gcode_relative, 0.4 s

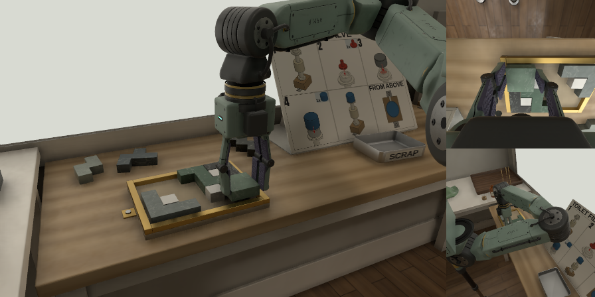R 450 227 52, 0 0 -100, -5 100 0, 54. Base. Camera -21 444 344, 85 -33 -41, -36 -93 0

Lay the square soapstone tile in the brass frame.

G91 G1 X0.0 Y-0.2 Z-9.7 A0.0 B0.0 C0.0 S43.5
